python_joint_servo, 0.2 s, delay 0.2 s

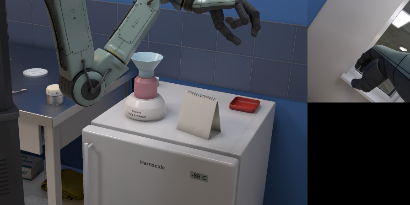R joints -8 3 136 -48 -79 31, 574 -100 395, 44 -39 -81, 60 -54 59, 34, tips 20 29 149, 31 83 150, 8 83 150, -13 48 80. Torso joints 816. Base. Camera -297 -1174 731, 45 81 -37, 88 -47 3
arm.servo_j([-0.137, 0.046, 2.379, -0.839, -1.382, 0.535])
arm.gripper.move(0.034)
arm.move_thumb(0.020, 0.029, 0.149)
arm.move_index(0.031, 0.083, 0.150)
arm.move_middle(0.008, 0.083, 0.150)
arm.move_ring(-0.013, 0.048, 0.080)
torso.move(0.816)
base.move(0.000, 0.000, 0.000)

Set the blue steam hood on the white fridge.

arm.servo_j([-0.193, -0.001, 2.404, -0.856, -1.365, 0.563])
arm.move_index(0.031, 0.082, 0.150)
arm.move_middle(0.008, 0.082, 0.150)
arm.move_ring(-0.014, 0.048, 0.080)
